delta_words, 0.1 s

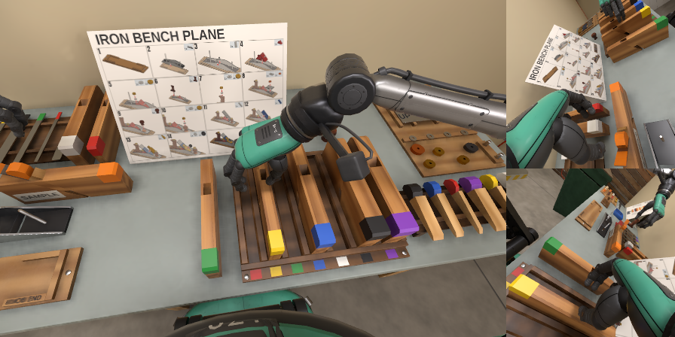R 12 358 212, -1 100 2, -99 -1 -11, 35, tips 15 22 124, 24 72 125, 6 72 125, -10 41 63, -22 40 57. L -455 307 274, 0 100 1, -88 0 -47, 51, tips 15 -14 124, 23 -79 125, 6 -80 125, -10 -40 66, -21 -39 59. Base. Camera 1276, 1 83 56, 100 -2 0

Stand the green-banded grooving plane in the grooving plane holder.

R left 50 near 13 tipnear 1 tipright 1 open 1t500500500i500501500m500500500r500500501l500500501 L right 0 open 1t500500500i500500500m500500500r500500500l500500500 B500500500
